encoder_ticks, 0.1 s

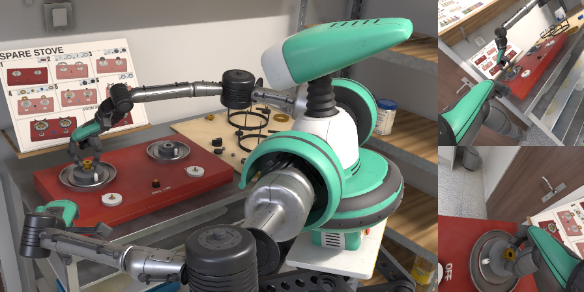R joints 106 -2 -94 51 74 -59 32, 678 102 113, 2 -6 -100, 91 42 0, 22, tips 15 28 124, 23 64 125, 6 66 125, -10 43 56, -22 42 51. L joints 55 99 -54 99 155 -53 -81, 478 382 121, 23 -32 -92, -52 76 -39, 90, tips 15 6 125, 21 -99 126, 4 -99 125, -12 -100 122, -28 -99 104. Torso joints 180. Base. Camera -115 938 729, 38 -81 -44, -89 -44 5
3256,2031,975,2624,2893,1382,2412,22,15,28,124,23,64,125,6,66,125,-10,43,56,-22,42,51,2678,3170,1437,3174,3814,1448,1128,90,15,6,125,21,-99,126,4,-99,125,-12,-100,122,-28,-99,104,180,0,0,2048

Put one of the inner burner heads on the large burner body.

3267,2027,958,2621,2913,1387,2412,7,17,45,119,22,56,122,6,58,123,-10,43,56,-21,41,51,2679,3170,1438,3173,3814,1447,1129,90,15,6,125,21,-100,126,4,-99,125,-12,-100,122,-28,-100,105,179,0,0,2048
